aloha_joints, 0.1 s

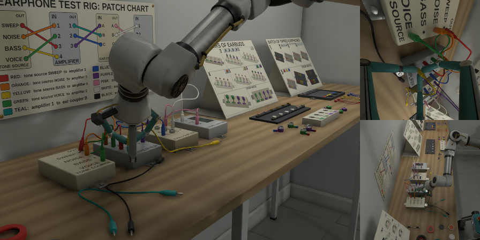R joints 112 11 -124 103 67 -80 136, 691 -43 34, 49 -35 -80, 61 -51 60, 9, tips 0 -13 165, 9 5 165, -8 4 165. Torso joints 258. Base. Camera 66 516 318, 62 -75 -25, -77 -64 0
[1.950, 0.195, -2.161, 1.803, 1.168, -1.402, 2.379, 0.05, 0.000, -0.013, 0.165, 0.009, 0.005, 0.165, -0.008, 0.004, 0.165, 0.258, 0.000, 0.000, 0.000]

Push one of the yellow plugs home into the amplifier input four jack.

[1.938, 0.190, -2.167, 1.797, 1.161, -1.398, 2.385, 0.00, 0.000, -0.007, 0.161, -0.002, -0.001, 0.160, 0.003, -0.002, 0.160, 0.258, 0.000, 0.000, 0.000]
